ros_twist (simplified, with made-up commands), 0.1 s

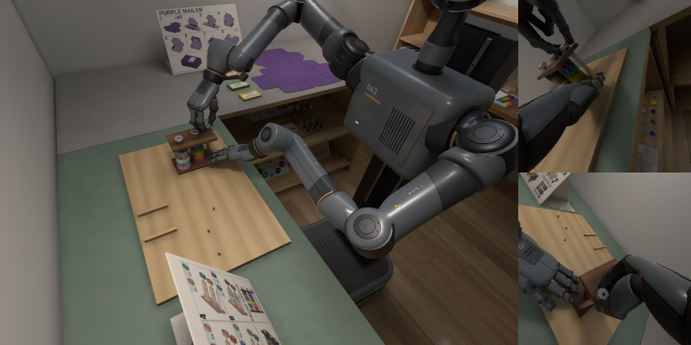R 518 -326 141, 0 -1 -100, 89 46 0, 17, tips 16 28 123, 25 62 124, 6 62 124, -13 41 58. L 446 -220 6, 4 -4 -100, -69 72 -6, 28, tips 58 -103 74, 33 -143 96, 6 -153 101, -22 -144 97. Base. Camera 707 388 660, -34 -62 -71, -90 44 5

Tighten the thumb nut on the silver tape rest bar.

right_twist: {linear: {x: 0.004, y: -0.003, z: 0.007}, angular: {x: 0.00, y: -0.01, z: -1.33}}
right_gripper: {position: 0.002}
right_thumb: {thumb_x: -0.002, thumb_y: -0.010, thumb_z: 0.010}
right_index: {index_x: 0.009, index_y: 0.010, index_z: 0.009}
right_middle: {middle_x: 0.000, middle_y: 0.009, middle_z: 0.010}
right_ring: {ring_x: 0.000, ring_y: 0.000, ring_z: 0.000}
left_twist: {linear: {x: 0.000, y: 0.000, z: 0.000}, angular: {x: 0.00, y: 0.00, z: 0.00}}
left_gripper: {position: 0.013}
left_thumb: {thumb_x: 0.000, thumb_y: 0.000, thumb_z: 0.000}
left_index: {index_x: 0.000, index_y: 0.000, index_z: 0.000}
left_middle: {middle_x: 0.000, middle_y: 0.000, middle_z: 0.000}
left_ring: {ring_x: 0.000, ring_y: 0.000, ring_z: 0.000}
cmd_vel: {linear: {x: 0.000, y: 0.000}, angular: {z: 0.00}}
